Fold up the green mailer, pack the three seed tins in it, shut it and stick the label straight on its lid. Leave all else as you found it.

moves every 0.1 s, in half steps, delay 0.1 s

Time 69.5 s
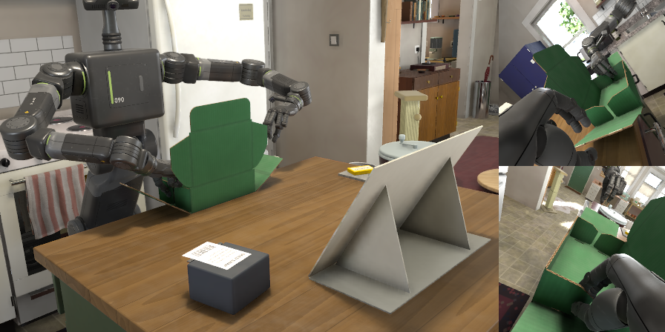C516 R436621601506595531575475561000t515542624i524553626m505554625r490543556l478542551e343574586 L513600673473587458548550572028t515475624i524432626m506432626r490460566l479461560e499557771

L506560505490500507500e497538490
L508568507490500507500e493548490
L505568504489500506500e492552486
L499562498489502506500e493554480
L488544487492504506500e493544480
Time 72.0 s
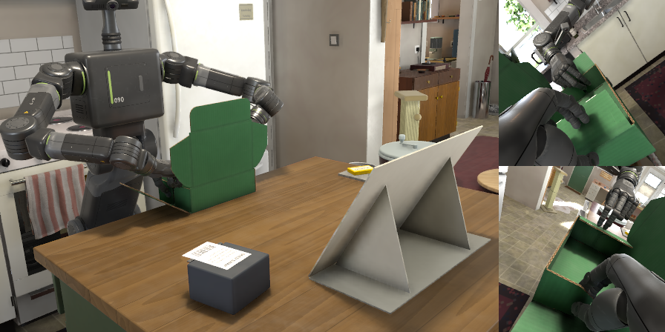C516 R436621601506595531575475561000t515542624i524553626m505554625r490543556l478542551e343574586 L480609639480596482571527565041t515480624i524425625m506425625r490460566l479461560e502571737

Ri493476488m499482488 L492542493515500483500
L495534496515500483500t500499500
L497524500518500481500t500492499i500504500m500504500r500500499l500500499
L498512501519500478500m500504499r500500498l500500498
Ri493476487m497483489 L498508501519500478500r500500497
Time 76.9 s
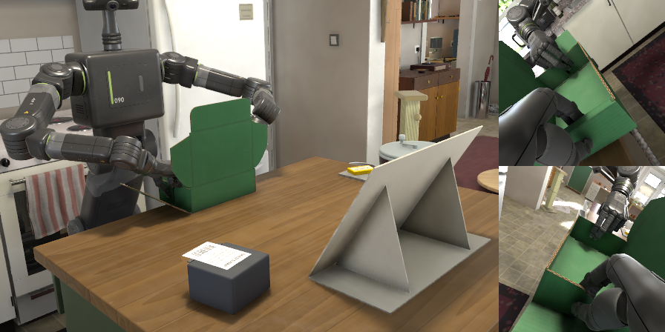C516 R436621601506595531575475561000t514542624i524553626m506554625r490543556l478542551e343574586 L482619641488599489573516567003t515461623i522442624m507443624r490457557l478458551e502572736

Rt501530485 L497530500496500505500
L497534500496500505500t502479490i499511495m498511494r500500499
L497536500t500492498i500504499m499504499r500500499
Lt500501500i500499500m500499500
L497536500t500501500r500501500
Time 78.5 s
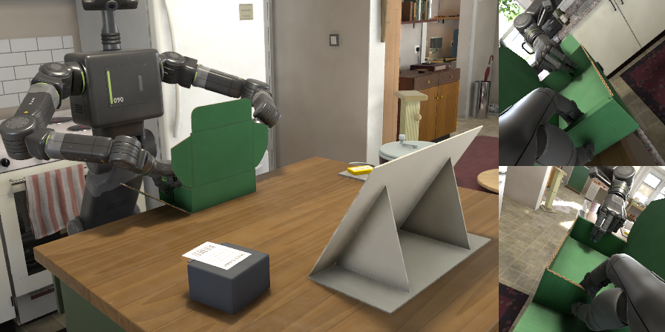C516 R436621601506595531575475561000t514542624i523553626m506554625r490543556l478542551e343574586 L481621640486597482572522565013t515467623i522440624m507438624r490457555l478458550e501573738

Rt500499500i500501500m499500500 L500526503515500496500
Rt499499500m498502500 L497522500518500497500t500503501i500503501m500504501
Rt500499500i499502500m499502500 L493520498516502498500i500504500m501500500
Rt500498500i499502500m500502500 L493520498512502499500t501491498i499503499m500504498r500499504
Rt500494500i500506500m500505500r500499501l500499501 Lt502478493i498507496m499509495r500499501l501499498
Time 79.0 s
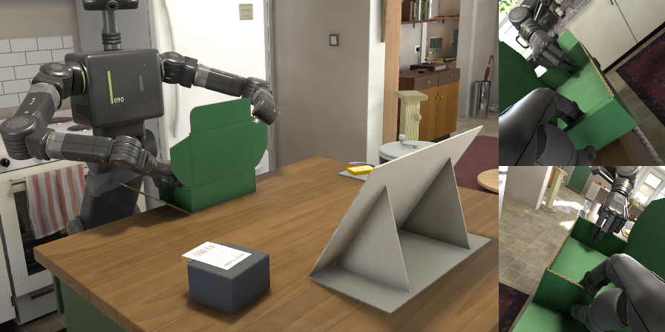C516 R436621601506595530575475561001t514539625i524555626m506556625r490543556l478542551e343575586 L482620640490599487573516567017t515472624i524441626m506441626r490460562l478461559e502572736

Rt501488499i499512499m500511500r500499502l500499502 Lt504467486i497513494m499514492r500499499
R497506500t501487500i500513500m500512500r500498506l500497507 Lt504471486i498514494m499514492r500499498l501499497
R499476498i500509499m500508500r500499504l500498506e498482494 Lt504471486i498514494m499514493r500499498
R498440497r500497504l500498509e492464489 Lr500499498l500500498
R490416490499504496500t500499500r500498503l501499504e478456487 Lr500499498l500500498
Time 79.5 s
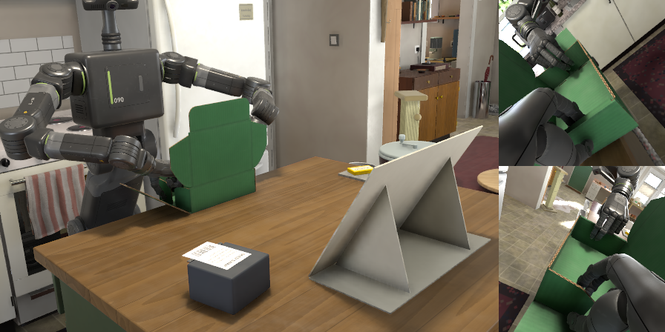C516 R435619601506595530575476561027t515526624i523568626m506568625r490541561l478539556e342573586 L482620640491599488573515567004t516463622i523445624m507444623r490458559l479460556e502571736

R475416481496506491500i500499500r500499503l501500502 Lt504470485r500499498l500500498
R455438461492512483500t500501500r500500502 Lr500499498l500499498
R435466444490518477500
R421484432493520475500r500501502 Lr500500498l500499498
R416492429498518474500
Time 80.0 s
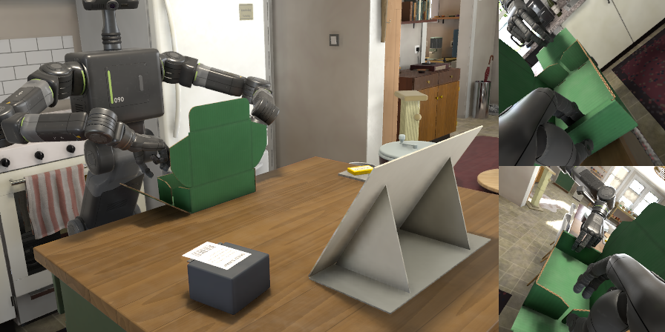C516 R427601592520595524577470556028t515525624i524568625m506569625r490539564l479539560e327566585 L482620640490599489573514567004t516463622i522445624m507444623r490456557l478459554e502571735

R418498429505516476500e417486526
R420504431510514480500 Ll500499498
R434506442509510486500
R451506459507506490500
R476504478504504495500
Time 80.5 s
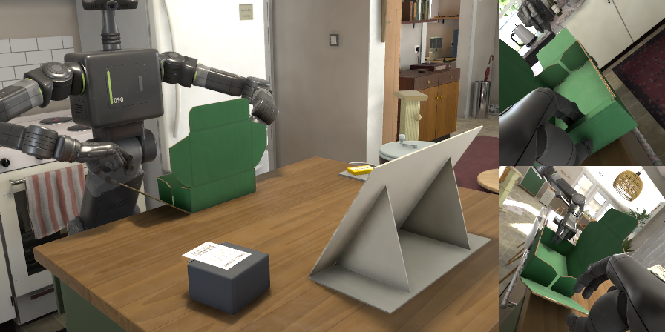C516 R407599574542588523576452543027t515526624i524568625m506569625r490540566l479539560e306564591 L482620640490599489573514567004t515463622i522445624m507444623r490456556l478458551e502571735

hold
hold
hold
R501502502
R500506500
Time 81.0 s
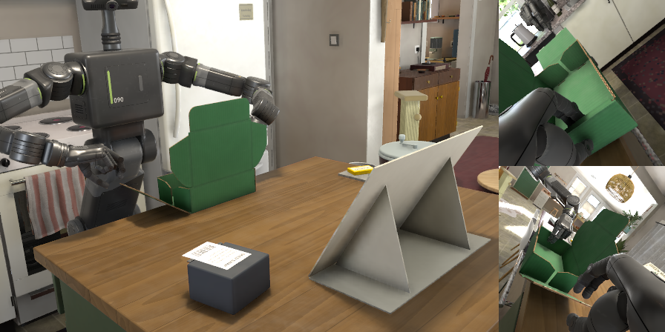C516 R404600571544586524576450541027t515526624i524568625m506569625r490540566l479539560e305564592 L482620640490599489573514567004t515463622i522445624m507444623r490456556l478458551e502571735

R498528501504500495500
R497552500507498490500
R497566500508498487500
R498564501508500487500
R511550512506498491500e514544509
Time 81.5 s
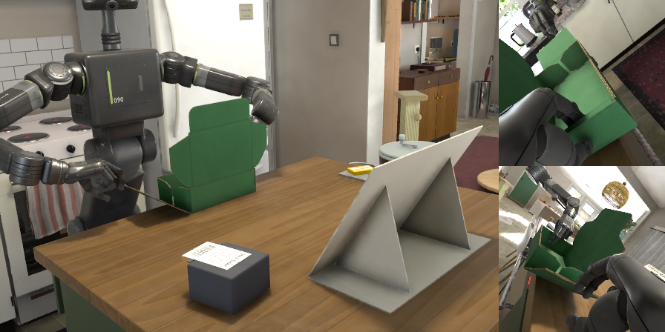C516 R403610571550582528572442539027t515526624i524568625m506569625r490540566l479539560e306569593 L482620640490599489573514567004t515463622i522445624m507444623r490456556l478458551e502571735

R526528521502492493500t500497500i500503500m501502500e522542506
R534500525502486496500e530526497
R537480525502480496500t500497500m500502500e539512488
R535472519502478496500t500496500i500505500m500505500
R533476520502480499500i500505500
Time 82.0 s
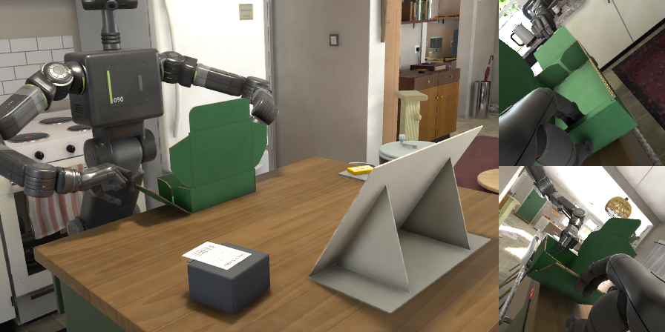C516 R410611576552577537563437545032t515523624i523570625m506569625r490540566l479539560e313578593 L481620640491599490573514567004t515463622i522445624m507445623r490456556l478458551e502571735

R534478525501484502500t500497500i500503500m500507501
R537480529500488503500m500505501
R545478539498490504500
R554476547496494505500 Lt503471485i498512495
R558478554495496506500m500498500e522488489
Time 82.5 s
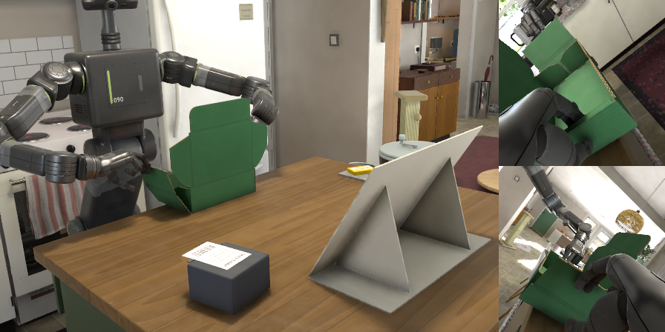C516 R419603584547577543557436552041t515520624i523574625m506578626r490540566l479539560e322578590 L482620640491599490573514567004t515463622i522445624m507444623r490456556l478458551e502571735

R558478554493500508500m500498500
R556488550492500509500m500498500
R554498547492500509500
R546512540490500510500m500499500
R537524535488500511500
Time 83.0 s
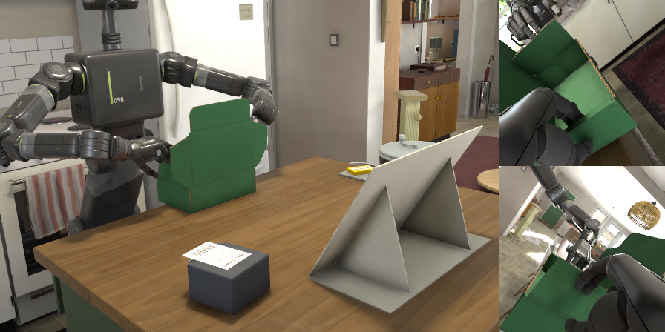C516 R434600597540583538561445557040t515519624i523574625m506574625r490540566l479539560e329577588 L482620640490599489573514567004t515463622i522444624m507444623r490456556l478458551e502571735

R524532525483500518500
R518534517478500524500e525470486
R511530512475500527500
R508530507477502525500
R508536507480502523500
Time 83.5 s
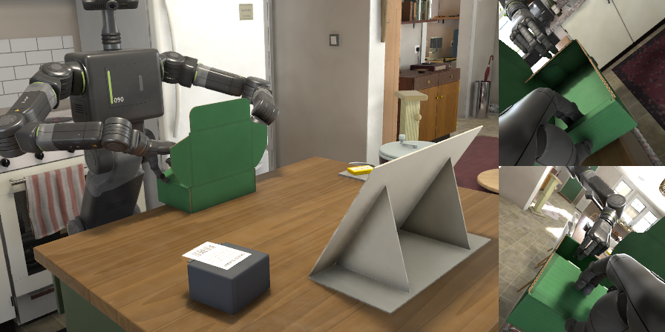C516 R439608602523595522569468565040t515519624i523574625m506575625r490540566l479539560e336572586 L482620640490599489573514567004t515463622i522444624m507444623r490456556l478458551e502571735

R509544508481500522500
R508544507483500518500
R506538505487500515500t500503500i500498500m500497500
R504526502485500517500t501507499i500497500m500497499
R500518500482500519500t501508499r500500499l500500498
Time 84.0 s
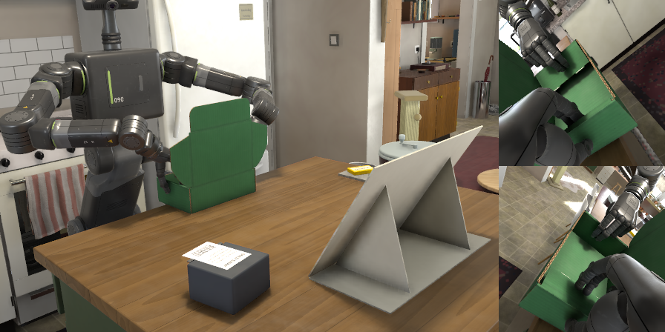C516 R440617603507600506573491568039t515519624i523573625m507573625r490540566l479539560e344570585 L482620640490599489573514567004t515463622i522444624m507444623r490456556l478458551e502571735

R500512500480500520500t500508499i500498500m500497500r500500498
R500510500483500521500i500498500m500497500
R501510502481500522500t500506499i500497500m500496500r500501498l500500499e538470497
R500510500483500521500t500507499i500496500m500496500l500501499
R499506498490500513500t500508498i500496499m499495499r500501498l500501498
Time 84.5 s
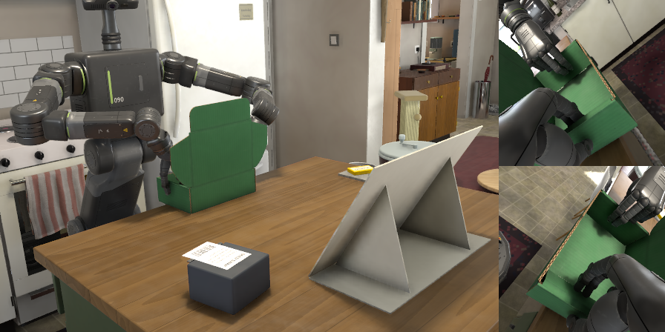C516 R439619602488599489573516567030t515525624i523570625m507570624r490541563l479539558e352565584 L482620640490599489573514567004t515463622i522444624m507444623r490456556l478458551e502571735

R496504498t501510498i500496499m499495499
R496504498t501510498i499496499m499494499
R496502498t501510498i499496499
R496502498t501510498i499495499m500494498r500500499
R496502498t501511498i500494499m500493498l501500499
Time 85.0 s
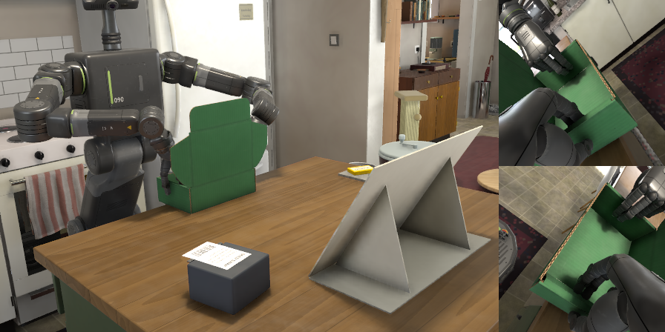C516 R438620601484598486572521566022t515529623i523566624m506567625r490541562l478540556e354563584 L482620640490599489573514567004t515463622i522444624m507444623r490456556l478458551e502571735

R496502498t501512497i500494499m500493497
Rt501513497i500493499m500492498r500500499
Rt501514496i499492498m500490497l500500499
Rt501515496i499491498m500489497
Rt501517495i499490497m500488496r499501499
R497504500t501519494
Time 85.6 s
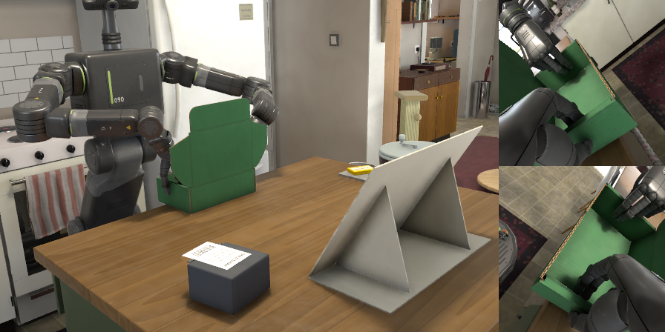C516 R438620601485598487572521566019t515531623i523564625m506566625r491541560l479540555e354563584 L481620640490599489573514567004t515463622i522444624m507444623r490456556l478458551e502571735

Rt502521493i499490497m500488495l500501499
hold
Rt502523492i498489497m499486495r500500499
hold
Rt502525491i498488496m499485494r500500499l501500499
Rt502526490i498488496
Rt503527489i498487495m499485493r500501499
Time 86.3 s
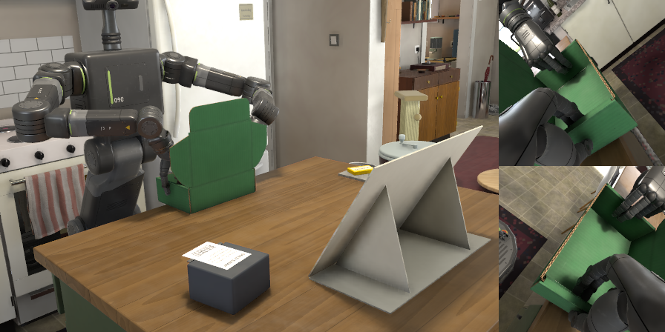C516 R438619601485598487572520566017t515531624i523563625m506564625r490542559l478541553e353563584 L481620640490599489573514567004t515463622i522444624m507444623r490456556l478458551e502571735

R499504498500500500500t503528489m499484493r500501499l500500499
R495502496507500492500t503529488i499486495m499484492
R494500495515500483500
R494500495519500478500t504530487i498485495m500483492r500500499
R495498496520500477500t504529487i498485494
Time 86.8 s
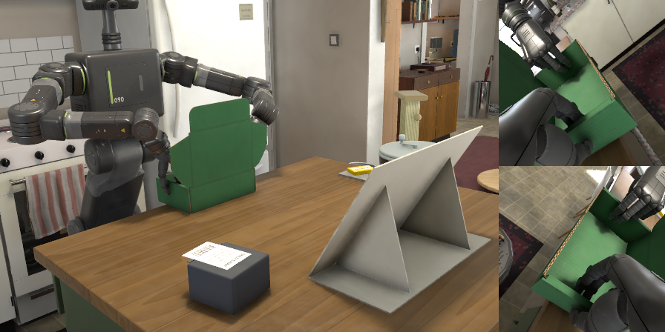C516 R437619600491599492573512567011t515535623i523561624m505561624r490543558l478541552e349565584 L481620640490599489573514567004t515463622i522444624m507444623r490456556l478458551e502571735

R497498500522500476500t504528487i498486494m500486493r500500499l500501499
R500498500520500477500i498486495m499486494r500501499
R501500502512500486500t504527487
Rr500500499 Lt502471486i499512495m498514493
Ri498486493m499486492
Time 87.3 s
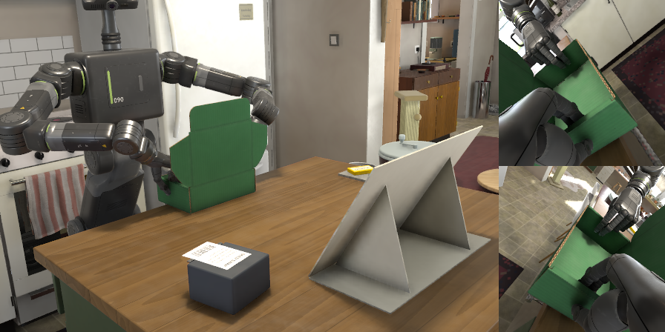C516 R437619600509599508573488567003t515539622i523557624m506557624r490543557l478542551e341571585 L481620640490599489573514567004t515463622i522444624m507444623r490456556l478458551e502571735

hold
Li499511495m503512494
hold
hold
Li498511496m501514493
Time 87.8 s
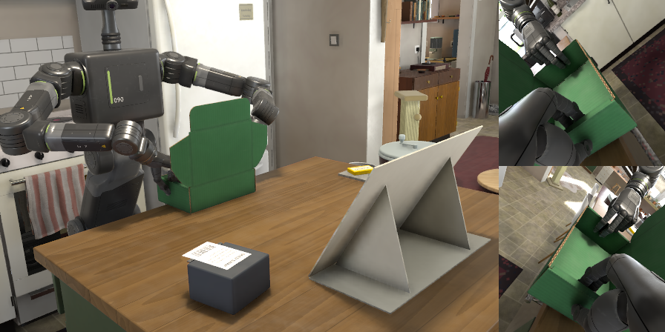C516 R437619600509599508573488567003t515539622i524557624m507557624r490543556l478542551e341571585 L481620640490599489573514567004t515463622i523444624m505444624r490456556l478458551e502571735

hold
L498518504
Lm497515492
R502506503503500498500
R502512503506500495500 Lm495516491
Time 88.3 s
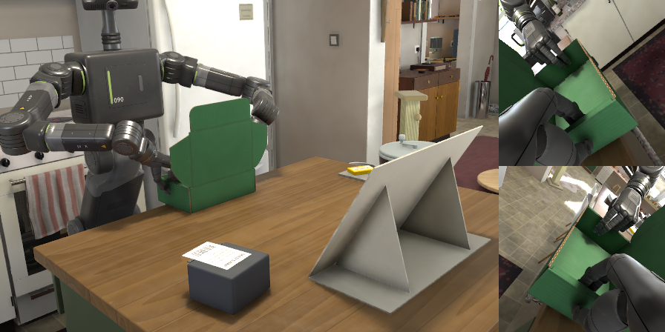C516 R437619600509599508573488567003t515539622i524557624m507557624r490543556l478542551e341571585 L482620640491599489573514567004t516463622i523444624m510444624r490456556l478458551e502571735

R502516503505500494500
R502522503506500495500
R502530503506500495500
R501534502508500497500t502521491i498490496m499489494
R501536502t500507498i499497499m500496498
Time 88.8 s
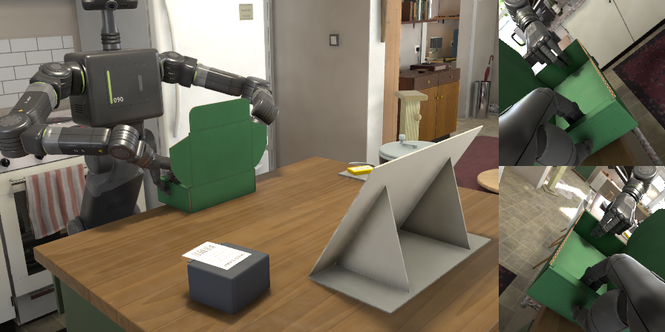C516 R437620600515598512572481567003t515538622i524557624m507557624r490544557l478542551e339573586 L482620640491599489573514567004t516463622i523444624m509444624r490456556l478458551e502571735

R502536503t500499500i500501500m500501500r500499500
R502536503t500499500i500501500m500502500
R500534503t500500499i500503500m500503500
R498534501t500500499i500503500m500503500
R498536501m500503500
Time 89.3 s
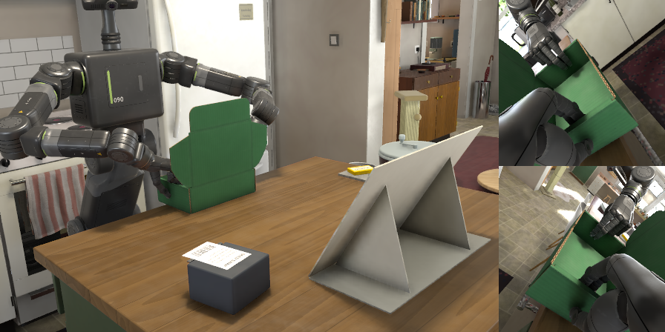C516 R437620600517598512571479567009t515534623i524558624m507559624r490544556l478542551e339574586 L482620640490599489573515567004t516463622i523444624m509444624r490456556l478458551e502571735

R498538501i501500500
Ri500499500m500501500
R497540500t500503500
Lt503471485m496517490
hold
Rt500504499r500500503
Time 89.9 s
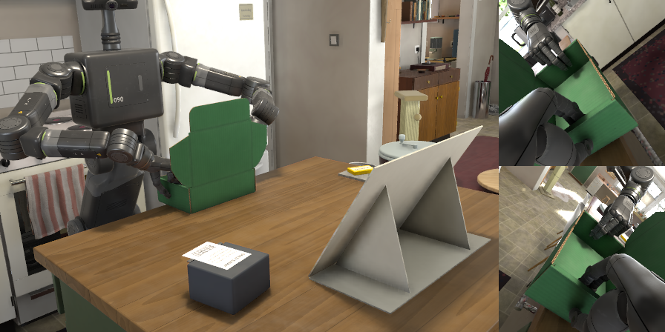C516 R438621600519597512571478567013t515533623i524559624m507561624r490544555l478542551e338574586 L482620640490599489573515567004t515463622i523444624m508444624r490456556l478458551e502571735

R497538500t500497502i500502502m499500502r500497512l501497509 Lm500514492
R497530500503500510500t500496502i500500502m499498502r500497511 L498512501
R497522500501500512500i500499501m500497501r500497510 L498508501
R501514502501498514500t500498500i500495500m500495500e516486495 L498504501
R504508502500498513500i500495500m500494500e520482493 L498498501
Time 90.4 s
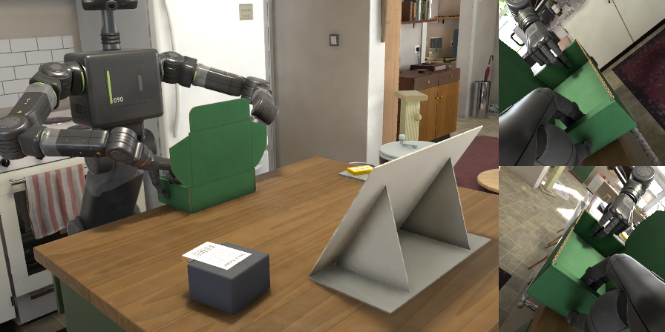C516 R437620599517598511572480566015t515529625i524560626m506560626r490540561l478539559e338574586 L481620640490599490573514567004t514462622i523444624m505444624r490456556l478458551e502571735

R504500502498498511500t500505499i499499499m500498499 L498494501
R504492499497500510500t501517495i498494497m499494496r500501501l501500498 L500490497
R517492482494500505500t503529490i497489495m499489493r500501498l501500497 L514492482498498494500
R533496465489500498500t504534484i497484493m499485491r500500497 L529498463496498488500
R545498453485502497500t504531485r500500497l501500497 L540500450495498486500
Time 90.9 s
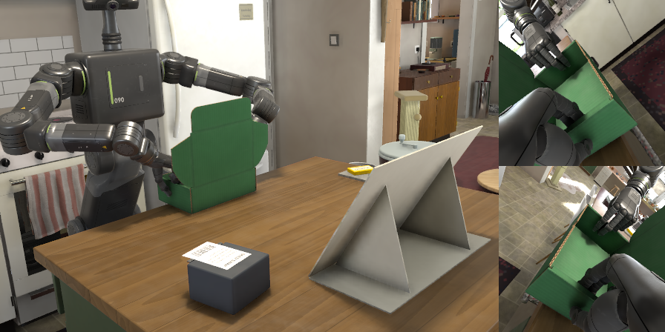C516 R439619598510599508573487567005t515536623i523556624m506556624r490540564l479539558e342570585 L483619639492599490573513567004t515462622i523444624m505444624r490456556l478458551e502570734

R547500449485502497500t504531485i498484493m498484492r500500497 L544500446493498485500
R542498456486500495500t504531484l501500498 L539500453495498486500
R533498467489500496500t502524489i498488495m496487494 L531502464496500488500t503479491i499509496m500512494
R515500483493500498500t500509497i498496499m498496498r500500501l500500501 L515506483497500492500t501492497i500503499m500504498
Rt499500500i498501500m500501500 L502514496t500501500i500499500m500499500
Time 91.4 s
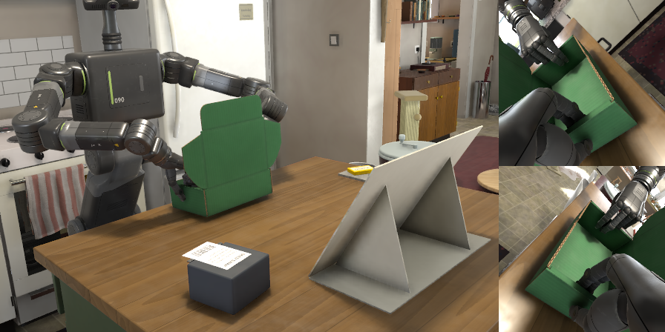C516 R450618585514599496573493568003t517536623i524555624m509555624r490540560l479539555e353570585 L494619626503599486573508568004t515462622i523444624m505444624r490456556l478458551e501570723

R498500501t500499500i499502500m501502500 L498518501i499498500e499500496
Rt500499499i499502499m501502499 L498518501t500501500i499498500m500498500e499498496
Rt500499499i500502500m500502499 L498512501t500501500i500498500m500498500
Rt500495500i500506500m500507499r500500501 Lt500506500i500494500m500493500r500501501l500501501
Rt499491501i500509501m500509501r500500502l500500502 L500506503t500509501i501493501m500492501r500503506
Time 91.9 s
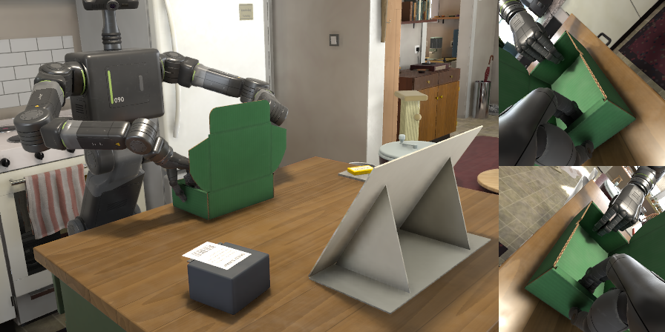C516 R451618584514599495573493568009t516534623i523558624m509558624r490540562l479539556e354569585 L494621625504599485573507568009t515465622i523441624m506441624r490456556l478458551e500570722

Ri501508501 Lt500509502i500493501r500502505l501502505
Rt499496501m498504501r500500502 Lt500505502r500502510l501501504
Rr500500502l500500502 Lt500501501i500498500m501498500r500501509l501501506
Rm498501500r500500502 Lr499500509
R500484500 Lr499500508l500501504
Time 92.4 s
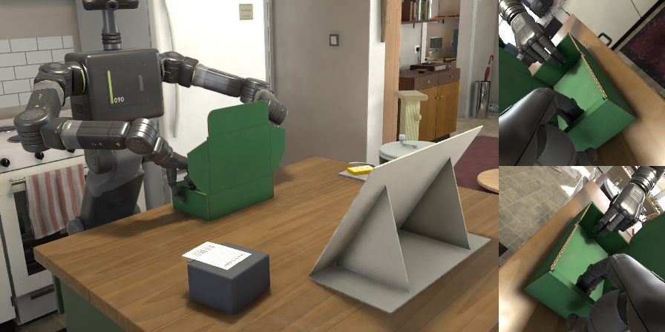C516 R451618584514599495573493568026t515526624i524567625m508567625r490540564l479539558e354569585 L495621625505599484573507568026t515475624i523433625m506433625r490460563l478460556e500570722

R500452500r500500501 Lr499500508l500500502
R503420500500506497500e493456488
R506404501501514494500e488452487
R510414503501520492500e484460489 Lr500498506l501500500
R515436506503528488500e480474493
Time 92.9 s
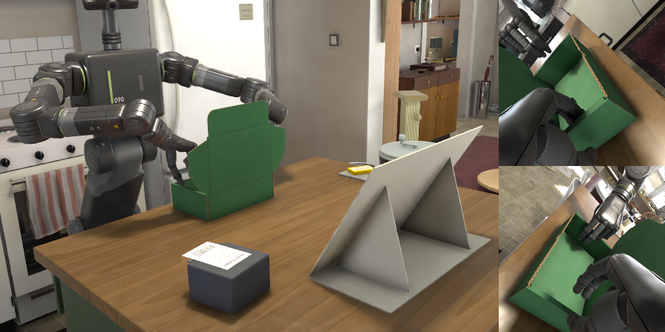C516 R452603584516599494576492565026t515526624i524567625m507568625r490540566l479539560e352562583 L495620625505598483573508568026t515474624i524433625m507432625r489461567l478461559e501570723

R519454505503534485500e476484495
R518460504502534483500e479482496 Lr501498505
R518462504502534483500 Lr501498504
R518462504503534485500
R518462507503534485500 Lr500498503
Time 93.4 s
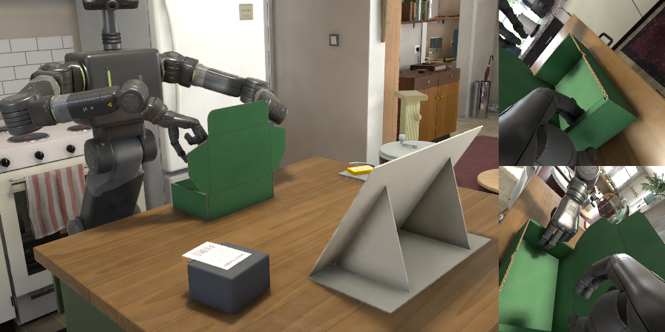C516 R457589585527596490589479540026t515526624i524567625m507568625r490540566l479539560e347557582 L495620625505598483573508568026t515474624i524433625m507432625r491461567l479461559e501570722

R518464507502534483500
R518464507502536483500 Lr499499503
R516464505503536485500
R518464507503536485500
R518466507503534485500
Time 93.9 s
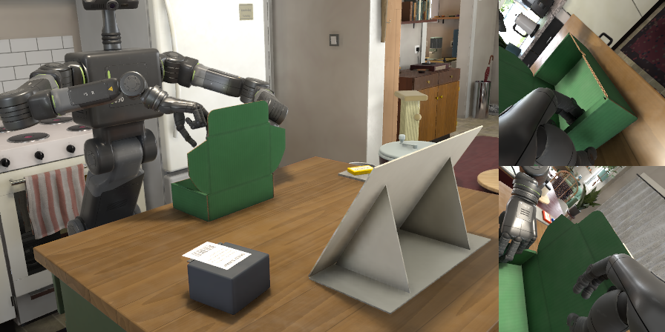C516 R462578587536592482593465509026t515526624i524567625m507568625r490540566l479539560e346554582 L495620625505599483573508568026t515474624i524433625m507432625r490460566l479461559e500570722

R518464507503534485500
R519462505502536483500
R519462505502536483500 Lr500500503
R519464505502534483500
R519464505502534483500
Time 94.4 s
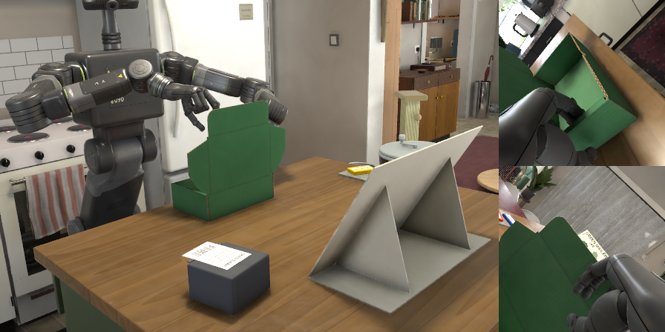C516 R468568588542587473585452478026t515526624i524567625m507568625r490540566l479539560e353557583 L495620625505599484573508568026t515474624i524433625m507432625r490460566l479461559e500570722

R520462507503536485500e556490510
R520460507502536486500
R520460507502536486500
R526466501501532484500t500501500m499499500
R534476489501528484500
